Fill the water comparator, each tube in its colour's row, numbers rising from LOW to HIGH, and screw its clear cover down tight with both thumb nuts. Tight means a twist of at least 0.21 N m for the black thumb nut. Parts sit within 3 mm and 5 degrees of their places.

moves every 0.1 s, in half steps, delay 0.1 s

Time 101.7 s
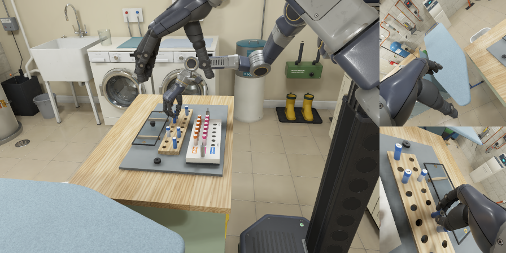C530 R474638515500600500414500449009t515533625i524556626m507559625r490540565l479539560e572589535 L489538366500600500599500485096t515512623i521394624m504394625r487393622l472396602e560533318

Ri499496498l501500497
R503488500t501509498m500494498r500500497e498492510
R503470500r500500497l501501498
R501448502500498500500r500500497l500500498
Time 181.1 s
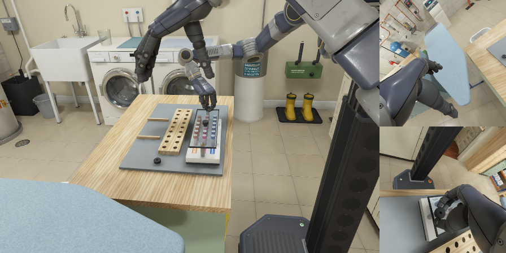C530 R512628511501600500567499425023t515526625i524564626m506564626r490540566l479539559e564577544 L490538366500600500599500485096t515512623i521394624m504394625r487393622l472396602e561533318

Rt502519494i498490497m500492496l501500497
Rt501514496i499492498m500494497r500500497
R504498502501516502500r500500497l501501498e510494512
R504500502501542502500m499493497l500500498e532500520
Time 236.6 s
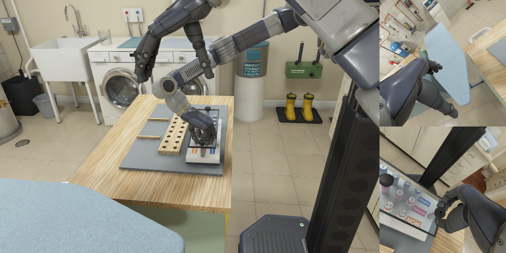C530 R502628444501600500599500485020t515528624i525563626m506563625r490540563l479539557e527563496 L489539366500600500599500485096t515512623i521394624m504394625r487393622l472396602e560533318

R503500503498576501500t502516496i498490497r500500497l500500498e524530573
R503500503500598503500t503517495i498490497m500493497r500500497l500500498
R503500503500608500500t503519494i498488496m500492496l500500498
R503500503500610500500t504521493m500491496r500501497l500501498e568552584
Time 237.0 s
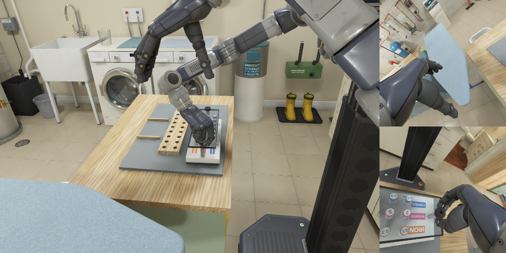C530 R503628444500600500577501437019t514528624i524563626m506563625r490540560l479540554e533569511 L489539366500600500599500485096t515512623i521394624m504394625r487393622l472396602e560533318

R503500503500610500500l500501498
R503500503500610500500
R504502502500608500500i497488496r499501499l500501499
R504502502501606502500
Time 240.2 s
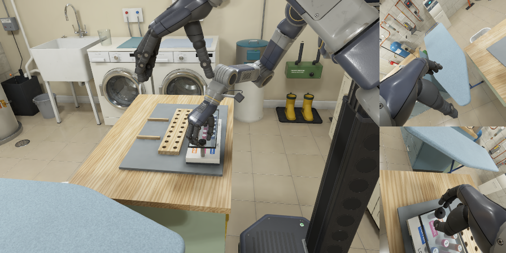C530 R503628444500600501425500434038t515520624i524573625m506573625r490540565l479539558e569596520 L489538366500600500599500485096t515512623i521394624m504394625r487393622l472396602e560533318

R501500504499394498500
R500498503499396498500l500500501
R501496502499396498500
R503496500499394498500
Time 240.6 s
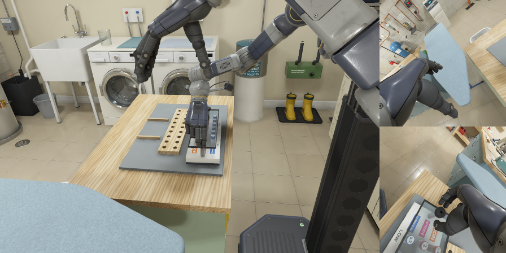C530 R503628444500600501494501400038t515520624i524573625m506573625r490540566l478539559e554583528 L489539366500600500599500485096t515512623i521394624m504394625r487393622l472396602e560533318

R502498499499392498500
R502500499499390498500
R502500499497390500500e427442410
R503500500498390501500
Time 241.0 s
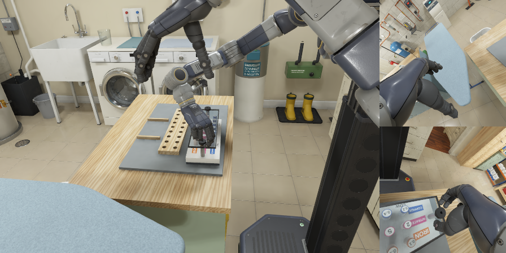C530 R503628444500600500569500428038t515520624i524573625m506573625r490540566l478539560e537572516 L489539366500600500599500485096t515512623i521394624m504394625r487393622l472396602e561533318

R501500502500392500500
R503500500500424500500
R504498502500468500500
R502500506
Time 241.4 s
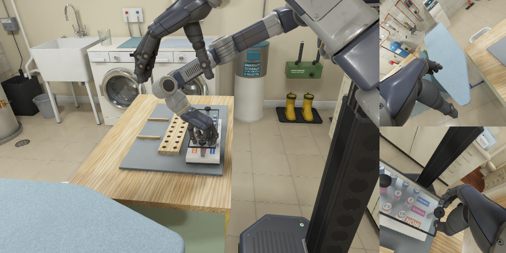C530 R503628443500600500599499485038t515520624i524573625m506573625r490540566l478539560e527563497 L489539365500600500599500485096t515512623i521394624m504394625r487393622l472396602e561533318

hold
Rt500501500m500499500
Rt500504500i500496500m500496500
Rt500504500
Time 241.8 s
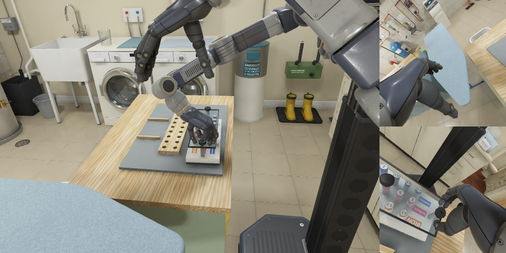C530 R502629444501600500599499485037t515521624i524573625m506573625r490540566l478539560e527562496 L489538366500600500599500485096t515512623i521394624m504394625r487393622l472396602e560533318

Rt500504500m500496500
Rt500504500i500497500m500496500
Ri500497500m500496500
Rt500503500i500497500m500496500
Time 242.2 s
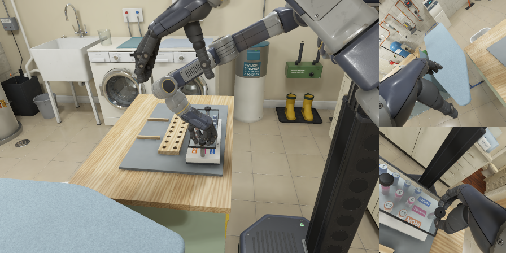C530 R502629444501600500599499485026t515526624i524568625m506567625r490540566l478539560e527562496 L489539366500600500599500485096t515512623i521394624m504394625r487393622l472396602e561533318

Rt500504500i500497500m500496500
Rt500499500i500497500m500496500
Ri500496500m500501500
Rt500507499i500499500m500498499l500500499
Rt501515496i499496498m500494497r500500497l500500497
Rt501516496i499495498m500493497l501500497
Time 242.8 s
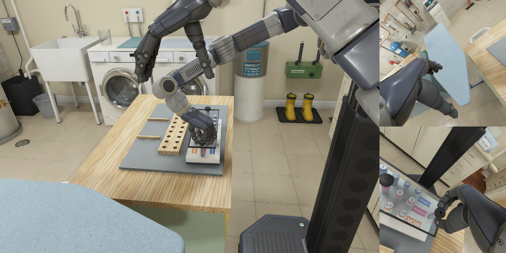C530 R503628444501600500599499485022t515528624i524565625m506564625r490540566l478539559e527563496 L489539366500600500599500485096t515512623i521394624m504394625r487393622l472396602e560533318

R504500502500518500500i499493498m499492497r500500497
R504498502500544500500r500500497l501501498e509512542
R504500502500574500500t502515496i499493498l501501498
R504500502501596502500r500500497l500500498
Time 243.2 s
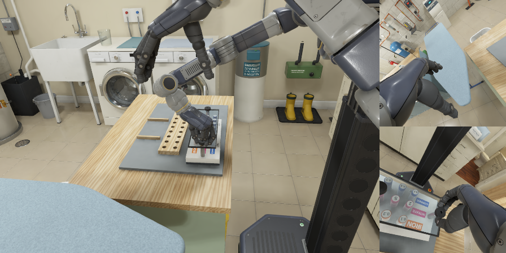C530 R502629444500600500593500463020t515529624i524564625m506563625r490540561l479540556e528564501 L489539366500600500599500485096t515512623i521394624m504394625r487393622l472396602e560533318

R504500502500606500500t502517495i499493498m500492497r500500497l500500498e559550594
R504500502498610501500t502520494i499492498m500491497l500500498
R503500503500610500500t502521493m500490496r500501498l500501498e578550576
R504500502500610500500r500501498l500501498
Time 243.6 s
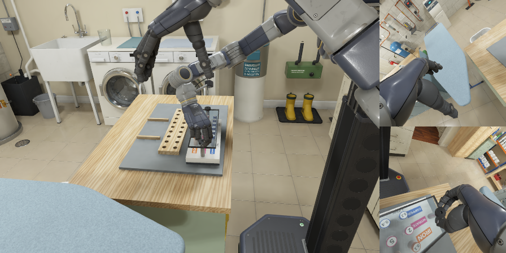C530 R502629444500600500537500407020t514529624i524564625m506563625r490540558l479540553e540574520 L489538366500600500599500485096t515512623i521394624m504394625r487393622l472396602e560533318

R504502502501606502500i498491497
R504502502500602500500r500501499l500501499
R503500500500602500500
R503500500501604502500
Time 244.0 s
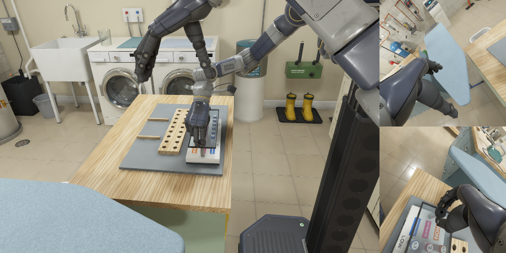C530 R503629444501600500460500408019t514529624i524564625m506564625r490541557l478542551e557585529 L489538366500600500599500485096t515512623i521394624m504394625r487393622l472396602e561533318

R503500500501606502500t504520493r499501499
R501500502501608502500
R501500502501610502500e518532424
R501500502503610500500
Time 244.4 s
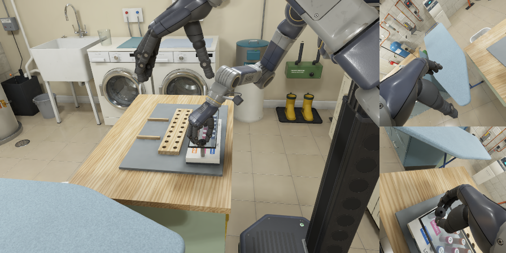C530 R503629444501600499406500465020t515529624i523564625m506563625r490542556l478542551e570597518 L490538366500600500599500485096t515512623i521394624m504394625r487393622l472396602e560533318

R501500502503610500500
R501500502503610500500e432484426
R501498502504590502500
R503498500504546502500
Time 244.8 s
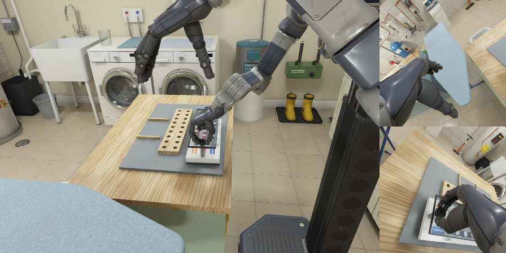C530 R503629444500600499410501544020t515529624i523564625m506563625r490542556l478542551e563597503 L489539366500600500599500485096t515512623i521394624m504394625r487393622l472396602e560533318

hold
hold
hold
hold
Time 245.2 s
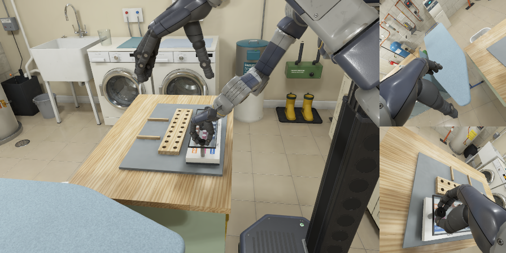C530 R503629444500600500416500555020t515529624i523564625m506563625r490542556l478542551e559596498 L489538366500600500599500485096t515512623i521394624m504394625r487393622l472396602e560533318

hold
R501498502
Rt501513497i499495499m500494498
Rt500502500i500499500m500499500
R501500502500498500500t500499500i500501500m500501500
R501500502500496500500t500498500i500502500m500503500
R501500502500486500500t500497500i500504500m500504500
R501498502500470500500t500494500i500507500m500507500r500499501l500499501
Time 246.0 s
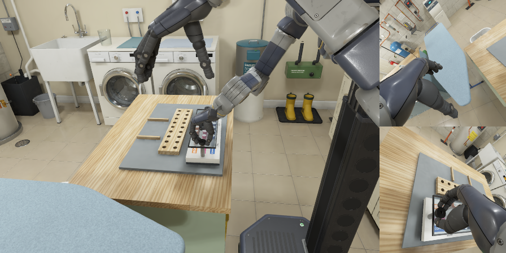C530 R503629444500600500415500553024t515526624i524566625m506565625r490542556l478542551e559596499 L489539366500600500599500485096t515512623i521394624m504394625r487393622l472396602e560533318

R503498503500446500500i500505500m500506500r500497503l500500503
R503496503500418500500r500499506l500499504e547514557
R504496502499400498500i500501500r500499505
R504496502497394500500m500501500l501498505e537498565
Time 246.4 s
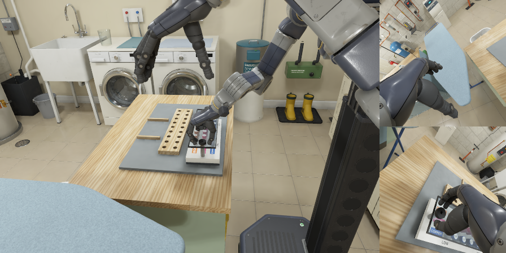C530 R502629444500600501401500515036t514521624i524572625m506572625r490540559l478541554e566598507 L489539366500600500599500485096t515512623i521394624m504394625r487393622l472396602e560533318

R503496500498392501500r500500502l501498503
R501496502498394501500r500500502l501499503
R501498502500396500500r500500502e447446571
R503500503499398498500r500500502
